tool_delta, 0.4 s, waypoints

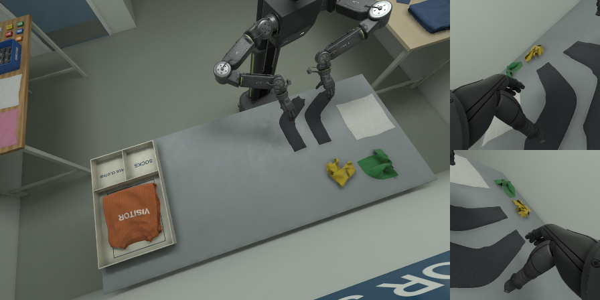R 290 1046 612, 6 99 -8, 56 -10 -82, 81, tips 13 -11 103, 18 89 104, 3 90 105, -10 90 102, -24 88 86. L 506 1045 737, 5 99 -9, -44 11 89, 81, tips 13 10 103, 18 -89 104, 3 -90 105, -11 -90 102, -24 -88 86. Base. Camera 1187, -6 93 35, 100 7 0

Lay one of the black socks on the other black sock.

R497529509502500503478t499517502i500486501m500486500r500487500l501490505 L508514505499501514476t500484501i500517501m500514500r500513500l500508504 B500500500
